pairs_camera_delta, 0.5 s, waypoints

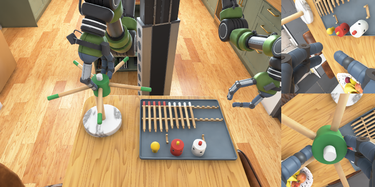R -117 -39 627, 2 70 71, 45 -64 62, 42, tips 0 -29 144, 12 31 147, -12 29 146. L 339 23 786, -78 48 41, 56 82 11, 17, tips 0 18 146, 12 -17 147, -12 -17 147. Base. Camera 1762, 0 -72 -69

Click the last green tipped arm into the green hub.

R: position x=+2 y=-2 z=+0 rotation rx=-0.1 ry=+0.0 rz=+0.0 grip=-15 thumb thumb_x=+0 thumb_y=+30 thumb_z=-11 index index_x=+0 index_y=-26 index_z=-9 middle middle_x=+0 middle_y=-25 middle_z=-8 | L: position x=+2 y=-1 z=+1 rotation rx=+0.0 ry=+0.0 rz=+0.0 thumb thumb_x=+0 thumb_y=+0 thumb_z=+0 index index_x=+0 index_y=+0 index_z=+0 middle middle_x=+0 middle_y=+0 middle_z=+0 | base forward=+1 left=+87 turn_left=-10.4
